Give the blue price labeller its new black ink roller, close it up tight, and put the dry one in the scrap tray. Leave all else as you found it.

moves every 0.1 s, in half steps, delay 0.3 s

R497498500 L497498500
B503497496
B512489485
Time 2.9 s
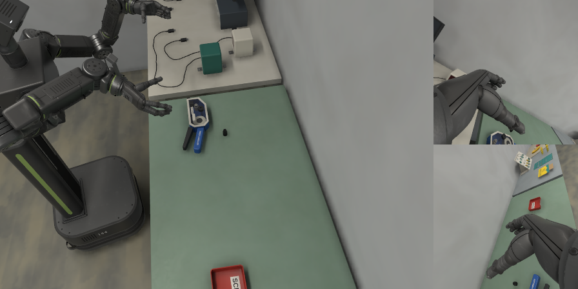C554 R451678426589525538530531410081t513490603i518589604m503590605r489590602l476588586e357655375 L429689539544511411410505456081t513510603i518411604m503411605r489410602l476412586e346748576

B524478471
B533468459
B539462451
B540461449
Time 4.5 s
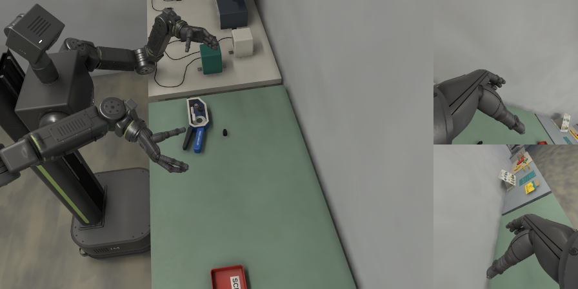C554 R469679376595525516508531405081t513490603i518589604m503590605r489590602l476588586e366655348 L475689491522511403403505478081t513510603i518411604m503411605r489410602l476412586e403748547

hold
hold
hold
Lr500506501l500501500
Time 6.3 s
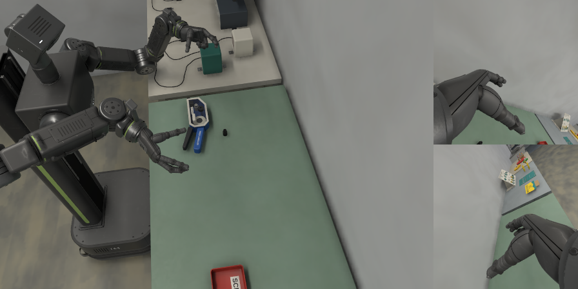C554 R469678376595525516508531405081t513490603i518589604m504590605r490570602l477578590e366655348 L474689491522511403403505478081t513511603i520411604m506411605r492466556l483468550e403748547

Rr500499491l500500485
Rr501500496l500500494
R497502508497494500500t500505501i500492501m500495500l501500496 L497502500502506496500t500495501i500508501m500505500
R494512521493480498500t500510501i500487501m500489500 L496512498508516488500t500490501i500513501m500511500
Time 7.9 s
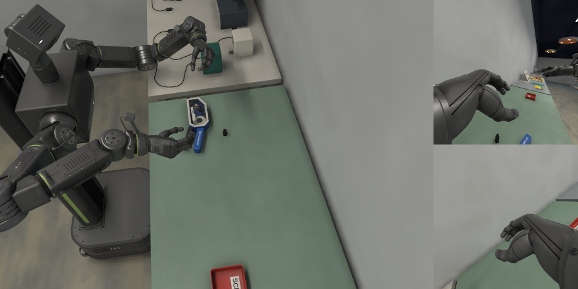C554 R465698406548538579586497449025t513520605i520557605m505558605r492534556l482533550e368675336 L470711487472554420432548556037t513486604i520436605m505437605r492466555l482467550e407739548

R495582586456408498500l500500501e616410590 L488582495540568445500i500498500r500500501l500500501e532336510
R495584586456408501500e630412612 L489584496539568443500e532336486
R495588586459414501500e635434621 L489586499539566443500t500503500m500499500e531356463
R495596586463426503500e634466614 L490590501540566445500e528390450
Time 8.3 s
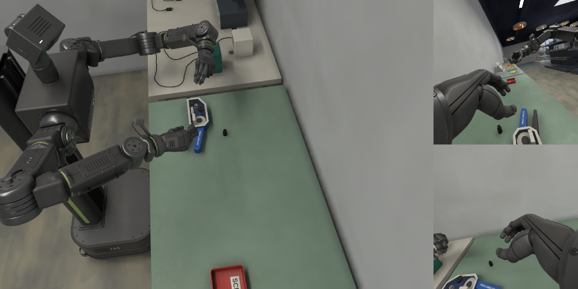C554 R463711420510556582599487497021t513523604i520556605m505556605r491533555l482533550e382666343 L467725485465578448476546585030t513481604i520438605m505438605r492466555l482467549e413718552

R492608586471448503500 L488588502540564448500t500501500e521430451
R489618580481480503500 L487582498538560452500
R487622571491506502500 L488570495533552459500
R487616559496522501500 L490554495525540468500
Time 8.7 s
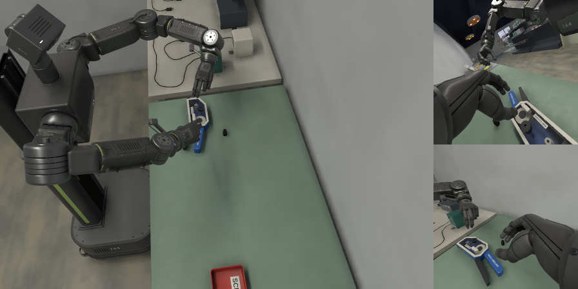C554 R462726433476573564590492543021t513522605i520556605m505556605r491533556l482533550e402658360 L466739485478595477521528594036t513485604i520436605m505436605r492466556l482467550e417699547

R489600543498526501500 L492538497517528477500
R492578531500524500500
R496554520500518500500
R498530510 L497502500
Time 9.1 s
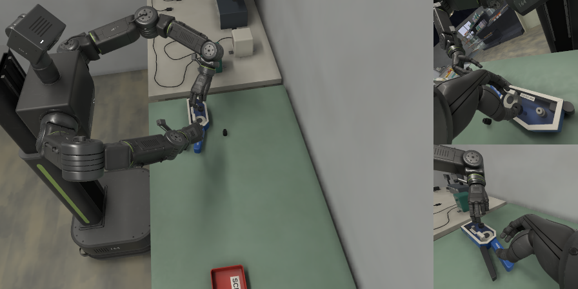C554 R460747445475576560590496543021t513522605i520556605m505556605r491533556l482533550e414673358 L465751485497600498551503586036t513485604i520436605m505436605r492466556l482467550e419697542

hold
hold
hold
hold
